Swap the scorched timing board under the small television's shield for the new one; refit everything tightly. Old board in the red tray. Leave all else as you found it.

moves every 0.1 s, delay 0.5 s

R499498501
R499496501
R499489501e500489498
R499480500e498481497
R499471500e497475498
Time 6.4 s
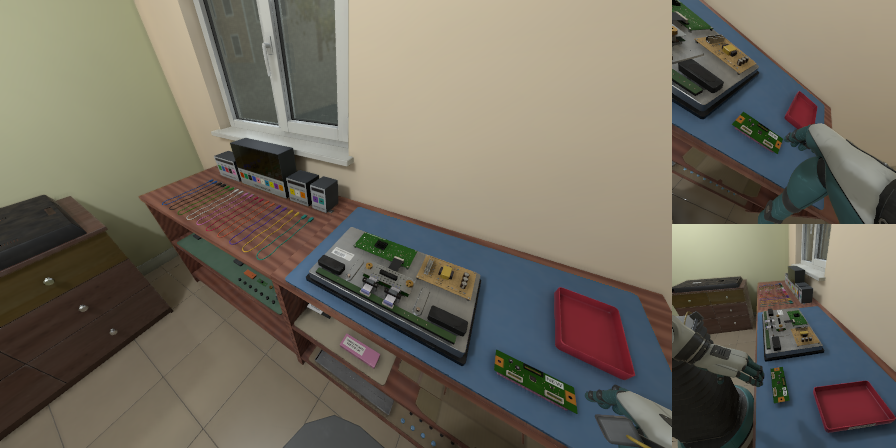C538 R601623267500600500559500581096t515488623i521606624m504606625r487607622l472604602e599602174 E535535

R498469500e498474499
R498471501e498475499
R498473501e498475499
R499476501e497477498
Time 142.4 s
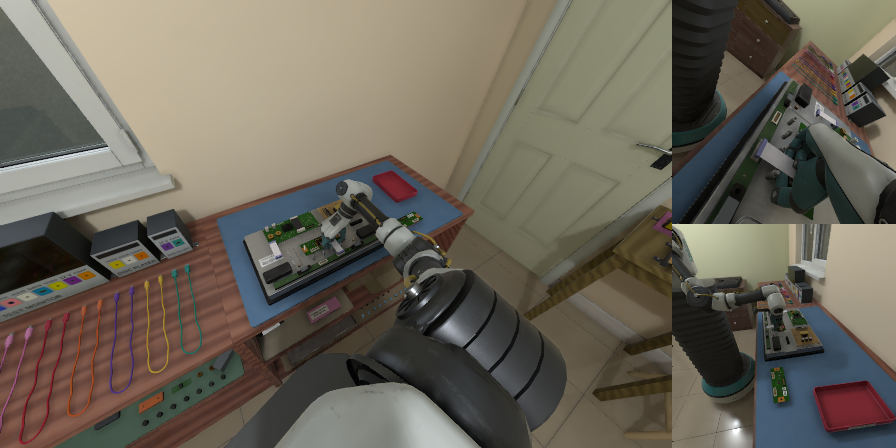C547 R500665379500600500413500450005t517532607i518560608m506544575r490540566l479539560e549608321 E454546

Rt503516491i502491494m500500497r500500497l501501498
Rt502512494i501495497l501501498
Rt501507496i500498498m500500497r500500497l500500498
Rt501504498i500501500m500500497r500500497l500500498
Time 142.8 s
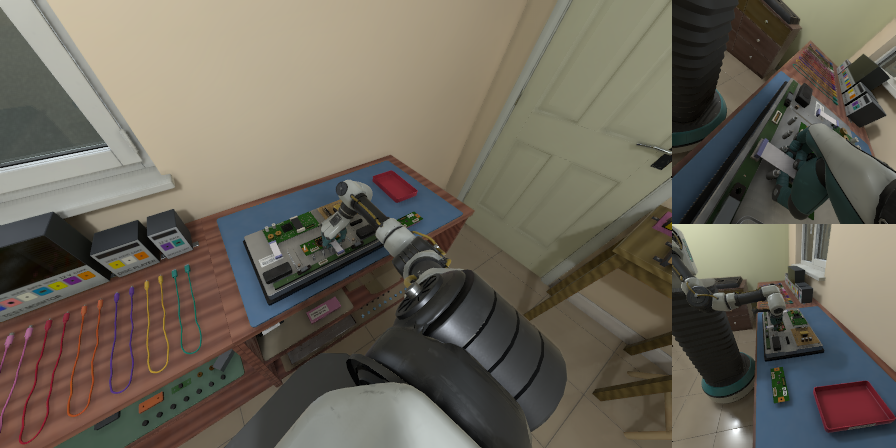C547 R500666379500600500413500450000t517535605i520552604m506544572r490540564l478539558e549608321 E454546

Rt500502499i499503500l500500498
R498495498t500501499i499503501m500500497r500501497l500501498
R498493498t500500499i499504502
R498491498t500499500m500500499r500502500
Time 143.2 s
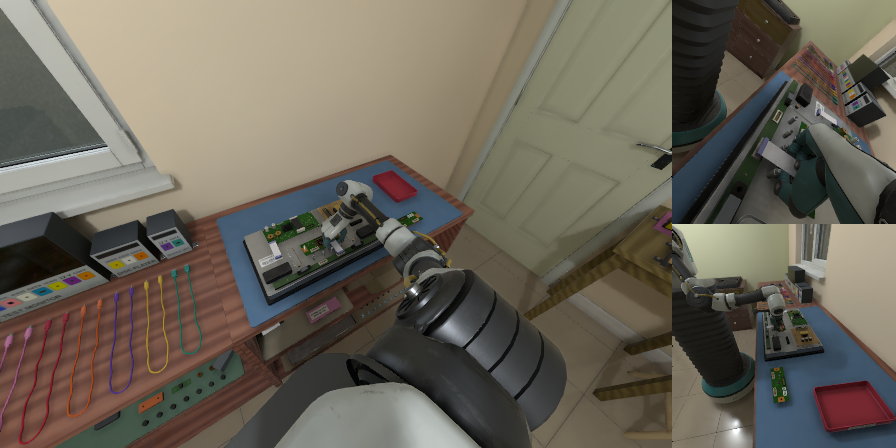C547 R500666379500600500414500450000t518539605i520549605m506545568r490540561l479540555e549608321 E454546

R499489498i499503501m500499502l500500501
R499487499i500502500m500499503r500501503l500500502
R499485499t500501498m500499504r500500503l500499503
R501488498t500500501i500502501m500500505r500499505l500499504
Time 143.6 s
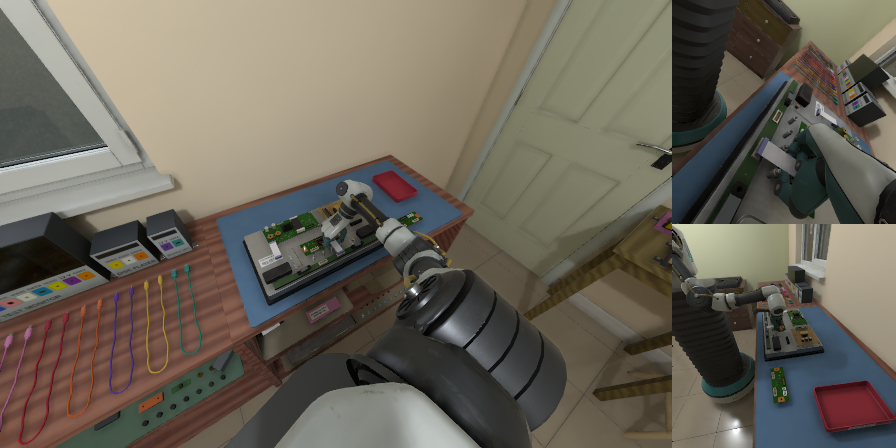C547 R500666379500600500413500450000t518538605i519552606m506545565r490540558l479540553e549608321 E454546

R501488498t500500501m500500504r500499503
R501486499
R500490499m500500502r500500502l500500502
R500494499m500500502
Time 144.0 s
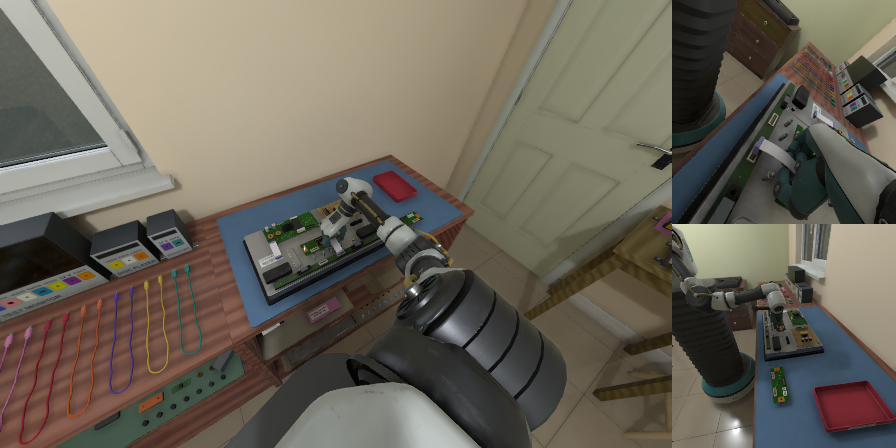C547 R499662379500600500414500450000t518537606i519556607m506544567r490542559l478540554e550607321 E454546

Rm500500502
Rm500500502r500500502l501500501
Rm500500502
hold
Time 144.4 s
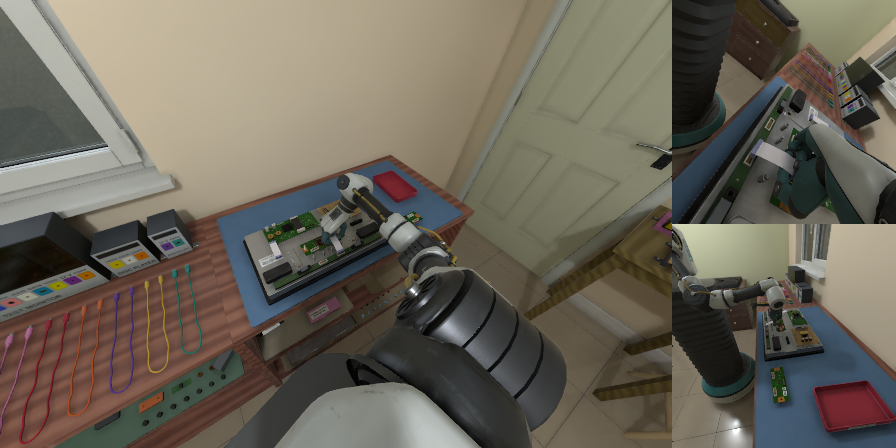C547 R500658379500600500413500450000t518536606i519557608m506544571r490541563l478539557e552606322 E454546

Rl500500501
hold
hold
R492492500
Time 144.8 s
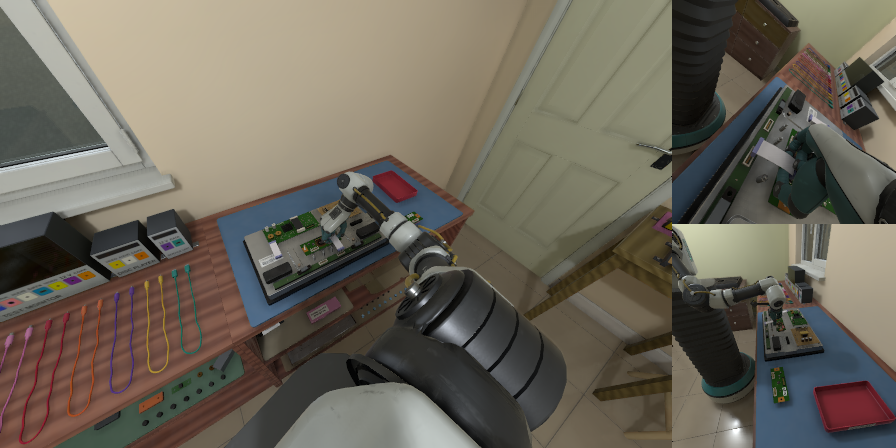C547 R500657379500600500413500450000t518536607i519558608m506543573r490541565l479539559e552605322 E454546

R483488501
R468489502
R457495503
R450498504
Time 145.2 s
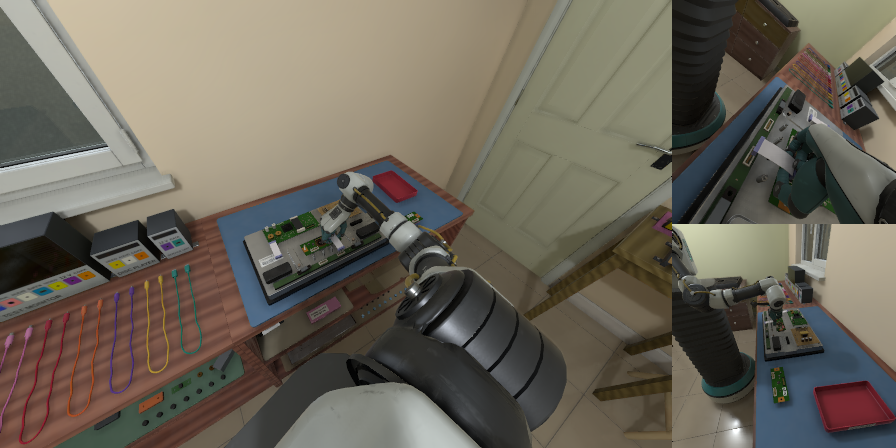C547 R500657379500600500413500450000t518536607i519558608m506543574r490541566l479539560e552605322 E454546

R449498505
R449499505
R450499505
R452500505
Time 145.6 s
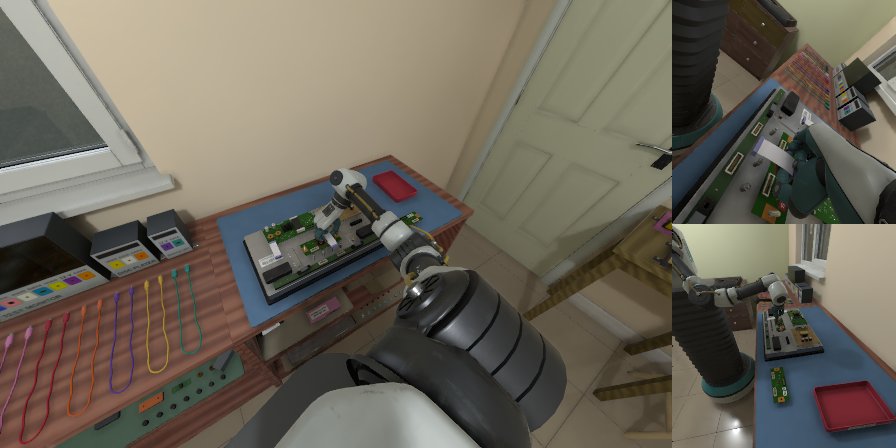C547 R492655380500600500413500450000t518536607i519558608m506543574r490541566l479539560e547606323 E454546

R456503504
R470512502
R486520500
R497520499
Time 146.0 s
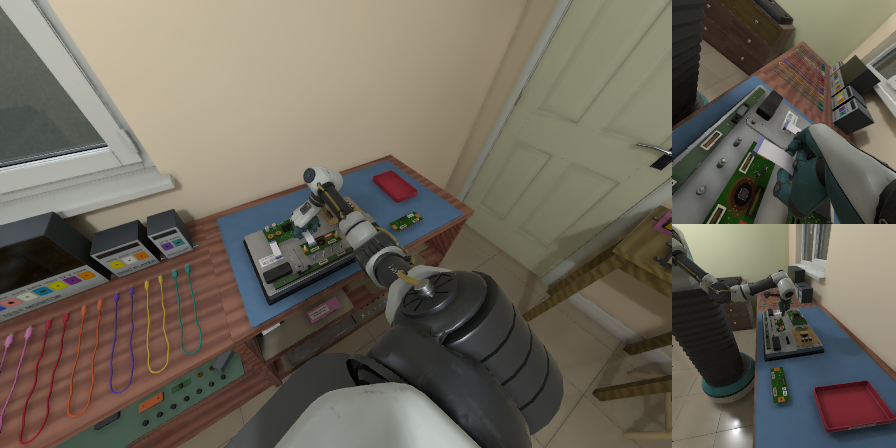C547 R473655382500600499413500450000t518536607i519558608m506543574r490541566l479539560e526608325 E454546

R500515498
R501510498
R501509498
hold
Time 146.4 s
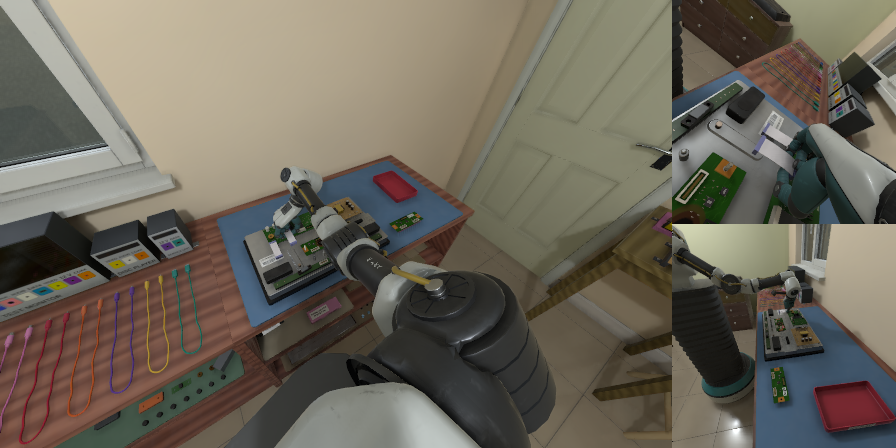C547 R459658384500600499414500450000t518536607i519558608m506543574r490541566l479539560e508602327 E454546

hold
hold
hold
Rt499487499i498512499m500500502
